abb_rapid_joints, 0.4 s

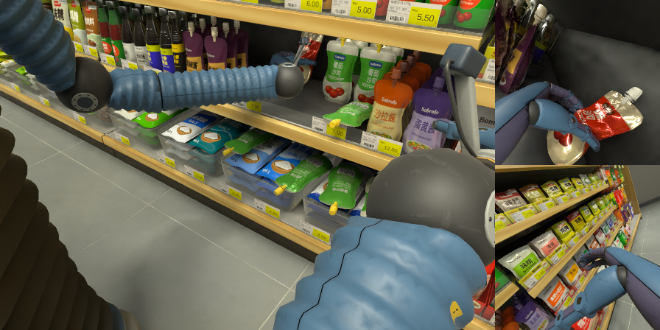R joints 30 25 -35 106 3 -32 110, 797 -17 657, 45 86 -26, 89 -46 0, 116, tips 15 -27 139, 23 111 142, 6 111 142, -11 111 137. L joints 26 20 5 68 115 67 -5, 771 752 482, 73 65 -18, 67 -75 0, 44, tips 14 2 144, 23 -56 141, 6 -60 143, -10 -64 138. Torso joints 209. Camera 468 -317 866, 10 81 -58, 99 -13 -2
T_ROB_R: MoveAbsJ [30.2,24.5,-35.3,105.8,2.7,-32.1,110.2], vmax, fine, tool0;
T_ROB_R: g_MoveTo 116.2;
T_ROB_R: Set_thumb [15.0,-27.0,138.7];
T_ROB_R: Set_index [23.0,110.7,142.2];
T_ROB_R: Set_middle [6.1,111.0,142.1];
T_ROB_R: Set_ring [-10.5,111.5,137.5];
T_ROB_L: MoveAbsJ [26.0,20.2,4.6,67.7,115.5,67.3,-5.3], vmax, fine, tool0;
T_ROB_L: g_MoveTo 44.4;
T_ROB_L: Set_thumb [14.1,1.6,143.6];
T_ROB_L: Set_index [22.7,-55.8,140.7];
T_ROB_L: Set_middle [6.0,-59.7,142.5];
T_ROB_L: Set_ring [-10.3,-63.7,137.6];
Set_torso [208.7];

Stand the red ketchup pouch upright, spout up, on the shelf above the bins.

T_ROB_L: MoveAbsJ [26.2,20.2,4.7,67.3,115.7,67.1,-5.7], vmax, fine, tool0;
T_ROB_L: g_MoveTo 29.8;
T_ROB_L: Set_thumb [15.3,-6.9,145.1];
T_ROB_L: Set_index [22.0,-52.2,139.9];
T_ROB_L: Set_middle [5.9,-56.1,141.0];
T_ROB_L: Set_ring [-10.3,-62.5,137.3];
